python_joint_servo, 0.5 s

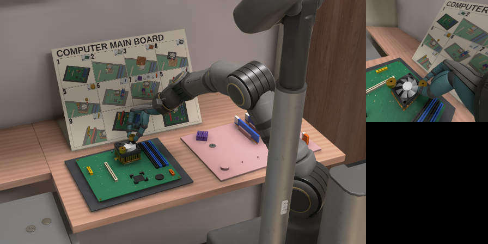R joints -36 31 -27 95 74 42 -47, 535 249 941, -19 46 -87, 93 38 0, 7, tips 13 24 104, 13 50 106, 5 37 62. Torso joints 503. Base. Camera -779 674 1831, 78 -34 -52, -40 -92 1
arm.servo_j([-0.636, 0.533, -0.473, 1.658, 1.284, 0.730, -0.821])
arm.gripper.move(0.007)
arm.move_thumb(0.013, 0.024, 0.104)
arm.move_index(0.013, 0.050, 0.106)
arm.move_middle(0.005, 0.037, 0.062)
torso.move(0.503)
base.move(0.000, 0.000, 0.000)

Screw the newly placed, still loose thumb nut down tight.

arm.servo_j([-0.869, 0.418, -0.575, 1.850, 1.267, 0.339, -0.482])
arm.gripper.move(0.000)
arm.move_thumb(0.017, 0.060, 0.086)
arm.move_index(0.020, 0.017, 0.085)
arm.move_middle(0.005, 0.037, 0.056)
